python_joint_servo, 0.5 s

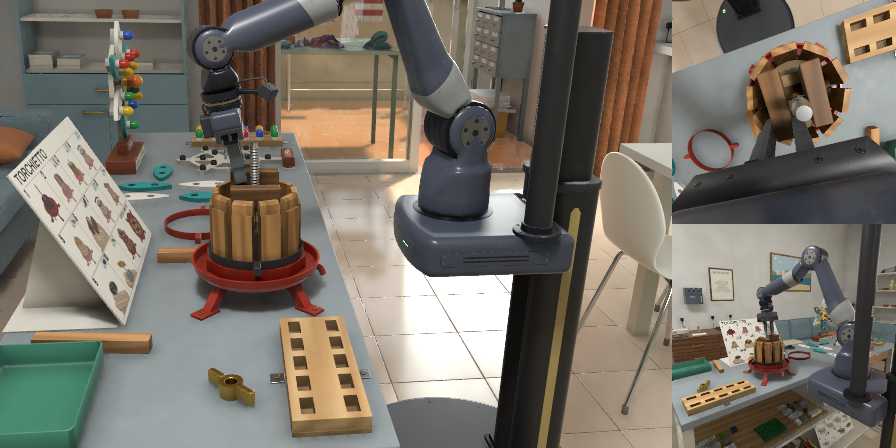R joints -14 36 75 3 80 14, 494 124 217, -20 0 -98, 0 100 0, 24. Torso joints 517. Base. Camera 493 1378 587, -13 -93 -35, -99 13 2
arm.servo_j([-0.253, 0.629, 1.306, 0.049, 1.401, 0.239])
arm.gripper.move(0.024)
torso.move(0.517)
base.move(0.000, 0.000, 0.000)

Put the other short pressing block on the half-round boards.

arm.servo_j([-0.254, 0.649, 1.327, 0.050, 1.359, 0.238])
arm.gripper.move(0.000)
